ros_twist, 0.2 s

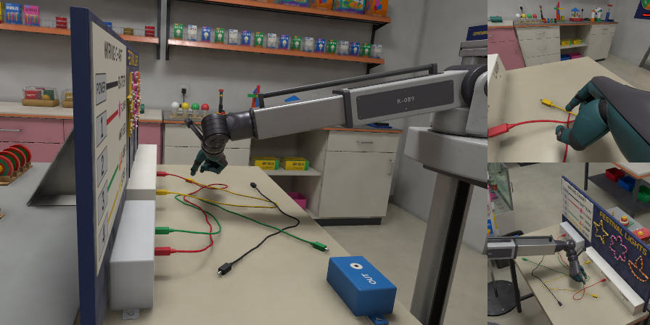R 710 -321 67, 39 -43 -81, -74 -67 0, 13, tips 15 25 122, 15 70 123, 6 36 87, -8 31 78, -18 32 70. Base. Camera 934 773 363, -31 -92 -23, -95 30 7

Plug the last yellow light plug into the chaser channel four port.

twist: {linear: {x: -0.045, y: -0.163, z: -0.049}, angular: {x: 0.01, y: 0.00, z: -0.30}}
gripper: {position: 0.013}
thumb: {thumb_x: 0.000, thumb_y: 0.000, thumb_z: 0.000}
index: {index_x: 0.000, index_y: 0.000, index_z: 0.000}
middle: {middle_x: 0.000, middle_y: 0.000, middle_z: 0.000}
ring: {ring_x: 0.000, ring_y: 0.000, ring_z: 0.000}
little: {little_x: 0.000, little_y: 0.000, little_z: 0.000}
cmd_vel: {linear: {x: 0.000, y: 0.000}, angular: {z: 0.00}}
